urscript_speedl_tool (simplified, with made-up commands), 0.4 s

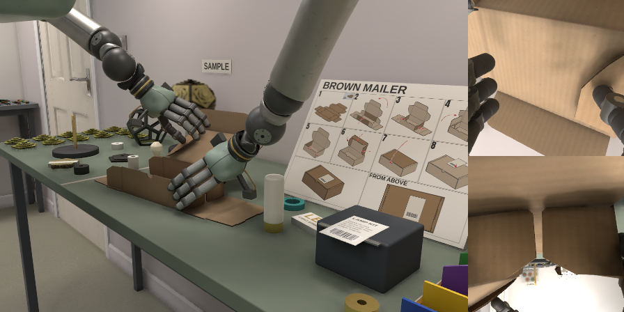R -75 284 888, -58 67 46, -63 0 -78, 126, tips 0 -81 141, 23 76 146, 0 67 146, -23 66 146. L -111 189 1034, 68 73 12, -53 37 76, 87, tips 0 53 145, 23 -52 146, 0 -52 146, -23 -52 146. Base. Camera 322, 0 23 97, 100 0 0

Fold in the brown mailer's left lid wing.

right: speedl(in_tool([0.000, 0.000, 0.000, 0.00, 0.00, 0.00]), a=5)
right: rq_move(22)
right: set_thumb([0.000, 0.000, 0.000])
right: set_index([0.000, 0.000, 0.000])
right: set_middle([0.000, 0.000, 0.000])
right: set_ring([0.000, 0.000, 0.000])
left: speedl(in_tool([0.032, -0.010, -0.132, -0.16, 0.01, 0.01]), a=5)
left: rq_move(73)
left: set_thumb([0.000, 0.003, 0.000])
left: set_index([0.000, 0.000, 0.000])
left: set_middle([0.000, 0.000, 0.000])
left: set_ring([0.000, 0.000, 0.000])
set_base([0.000, 0.000, 0.000])
